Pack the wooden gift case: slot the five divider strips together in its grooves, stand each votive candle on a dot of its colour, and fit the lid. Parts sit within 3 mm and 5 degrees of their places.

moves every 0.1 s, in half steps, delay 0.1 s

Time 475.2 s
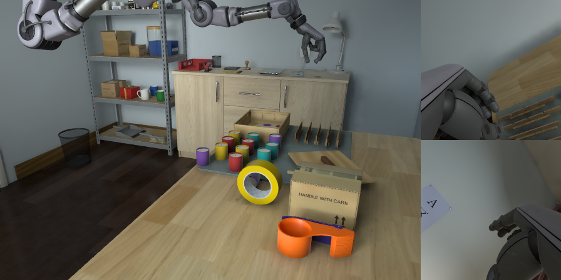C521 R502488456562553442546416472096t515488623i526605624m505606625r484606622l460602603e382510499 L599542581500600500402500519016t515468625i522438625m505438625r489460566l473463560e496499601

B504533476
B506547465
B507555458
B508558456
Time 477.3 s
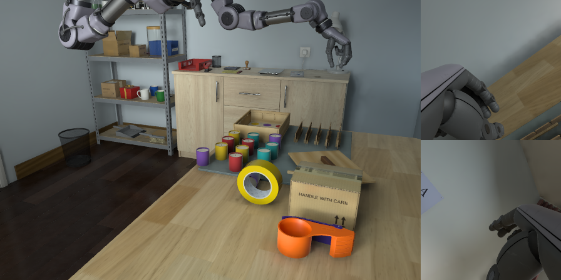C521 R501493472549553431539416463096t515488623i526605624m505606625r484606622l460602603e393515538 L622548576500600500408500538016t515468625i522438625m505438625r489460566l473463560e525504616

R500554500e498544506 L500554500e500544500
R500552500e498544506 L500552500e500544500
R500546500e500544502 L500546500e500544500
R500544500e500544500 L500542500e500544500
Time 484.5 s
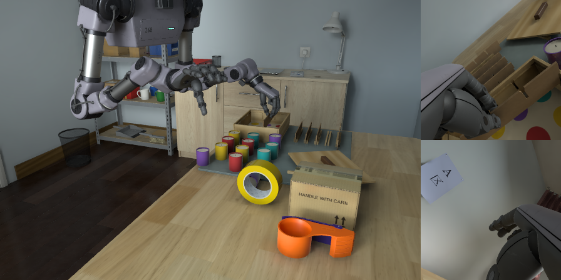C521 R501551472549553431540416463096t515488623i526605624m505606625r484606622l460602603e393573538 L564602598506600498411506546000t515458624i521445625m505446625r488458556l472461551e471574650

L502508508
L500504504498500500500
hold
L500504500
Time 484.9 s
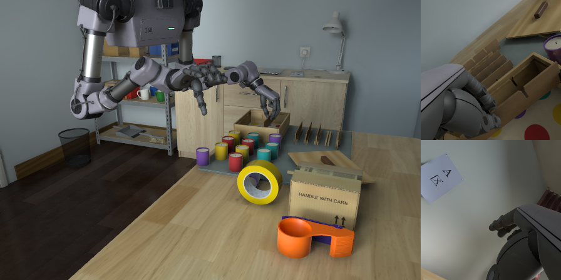C521 R501551472549553431540416463096t515488623i526605624m505606625r484606622l460602603e393573538 L564604599505600495411507546000t515458624i521445625m505446625r488458556l472461551e472573654

L500504498
hold
hold
hold
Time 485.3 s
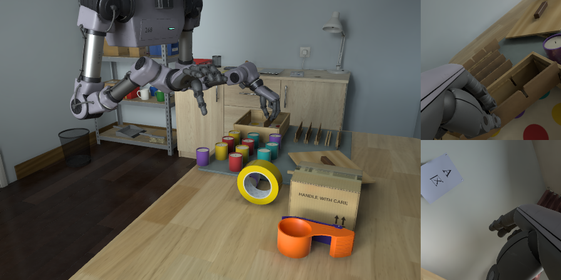C521 R501551472549553431540416463096t515488623i526605624m505606625r484606622l460602603e393573538 L564605599505600494411507546000t515458624i521445625m505446625r488458556l472461551e471573653

L500504500502500500500
L500508500504500498500
L498512500504500498500
L498510500
L500506500502500500500
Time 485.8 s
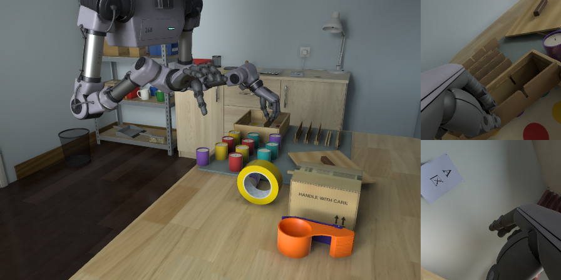C521 R501551472549553431539416463096t515488623i526605624m505606625r484606622l460602603e393573538 L564606599506600496411507546000t515458624i521445625m505446625r488458556l472461551e470573652

L500502498
hold
L500502498498500500500
L500504500
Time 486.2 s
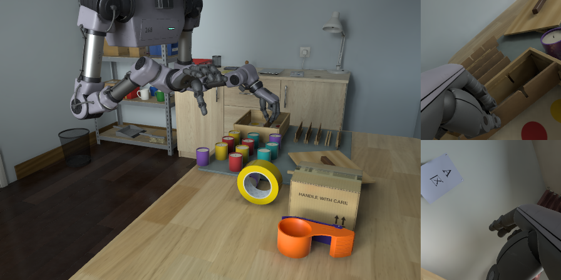C521 R501551472549553431539416463096t515488623i526605624m505606625r484606622l460602603e393573538 L564607599506600497412507546000t515458624i521445625m505446625r488458556l472461551e470573651

L500504502496500502500
hold
Li499515493r500499500l500499499
hold
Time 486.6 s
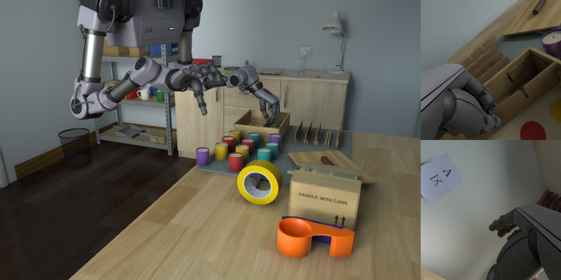C521 R501551472549553431540416463096t515488623i526605624m505606625r484606622l460602603e393573538 L564608599505600495411507546000t515458624i521445625m505446625r488458556l472461551e470573653

hold
hold
hold
L502502500
L502504500502500500500
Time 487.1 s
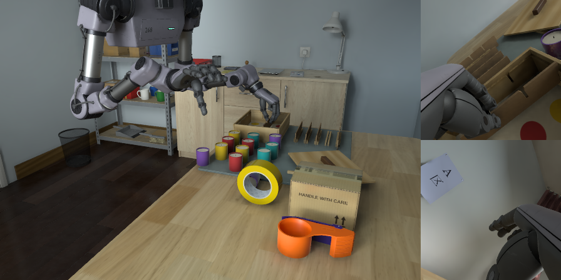C521 R501551472549553431540416463096t515488623i526605624m505606625r484606622l460602603e393573538 L564608599505600495411507546000t515458624i521445625m505446625r488457556l472460550e471573653

L500506500
L500508500
L500510500
L500510500
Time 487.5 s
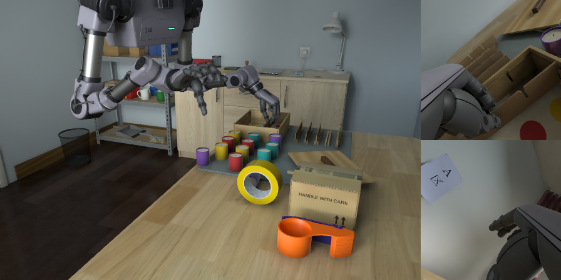C521 R501551472549553431540416463096t515488623i526605624m505606625r484606622l460602603e393573538 L564609599505600496411506546000t515458624i521445625m505446625r488457556l472460550e470573652

L500510500
L500510500
L500510500
L500510500
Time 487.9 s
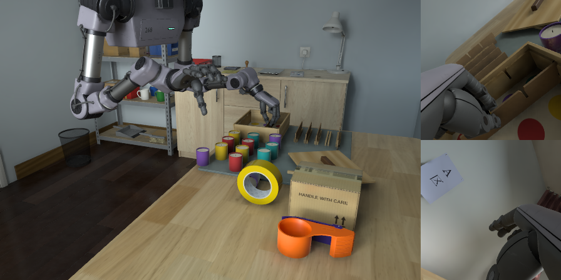C521 R501551472549553431540416463096t515488623i526605624m505606625r484606622l460602603e393573538 L564611599505600496411506546000t515458624i521445625m505446625r488457556l472460550e470573652

hold
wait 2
Lt502487495i499508497m500506497
Lt500501500i500501500m500501500
Li500499500m500499500
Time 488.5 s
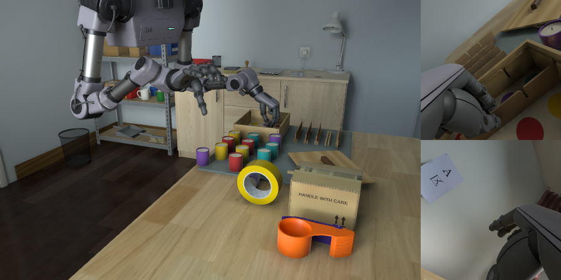C521 R501551472549553431539416463096t515488623i526605624m505606625r484606622l460602603e393573538 L564612599505600496411506546000t515458624i521445625m505446625r488457556l472460550e470573651

hold
Lt500500499i500499500m500499500
Li500499500m500499500
Lt500505500i500495500m500495500
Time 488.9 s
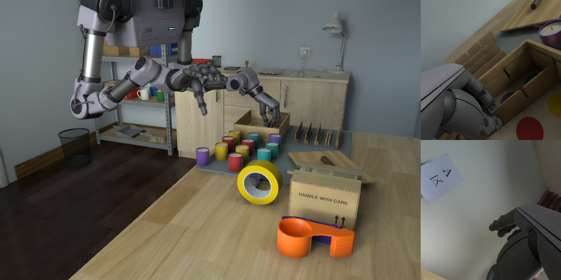C521 R501551472549553431540416463096t515488623i526605624m505606625r484606622l460602603e393573538 L564612599505600496411506546001t515460624i521443625m505445626r488457556l472460550e470573651

Lt500510500i501491500m500491500r500502504l500501504
Li501493500m500493500r500503507l501503505
Lt500505500i500497500m500497500l501502506
Lt500501500i500501500r500501505l500501505
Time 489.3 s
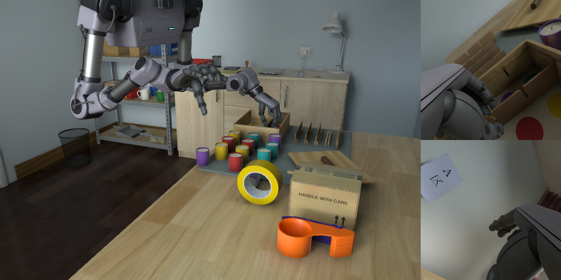C521 R501551472549553431539416463096t515488623i526605624m505606625r484606622l460602603e393573538 L564613599505600496411506546018t515469624i522436625m505437625r489459561l473462554e470573651

Li500502500r500500504l500500504
L500482500
L500450500
L516432492
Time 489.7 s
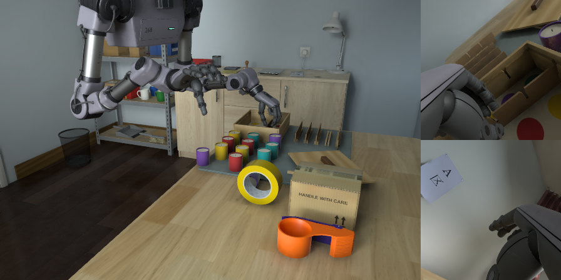C521 R501551472549553431540416463096t515488623i526605624m505606625r484606622l460602603e393573538 L564610599505600496411506546017t515469624i522437625m505437625r489460566l473462559e470573652

L548438480502498502500
L578458468502496502500
L596480460502496502500
L602498458502496502500
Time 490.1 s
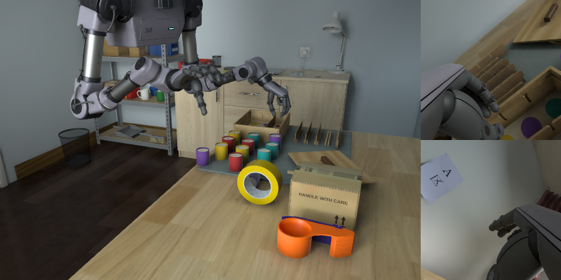C521 R501551472549553431540416463096t515488623i526605624m505606625r484606622l460602603e393573538 L572600595505600497411506545017t515469624i522437625m505437625r489460566l473462559e481574647

L602504456502496502500
L606504456502496502500
L606502454502496502500
L606502456502496500500
